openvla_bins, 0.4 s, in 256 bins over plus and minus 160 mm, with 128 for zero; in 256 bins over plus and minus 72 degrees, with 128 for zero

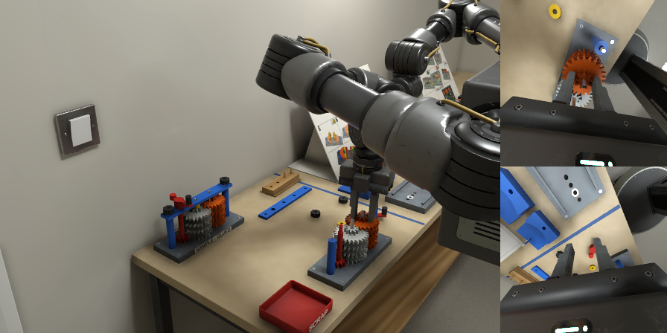R 377 0 1293, 1 90 43, 50 36 -79, 35. L 259 109 1135, 1 91 42, 87 20 -45, 30. Base. Camera 1487, -2 -91 -42

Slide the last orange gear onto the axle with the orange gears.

88 140 110 128 128 128 81 125 109 118 128 128 128 97 128 128 128
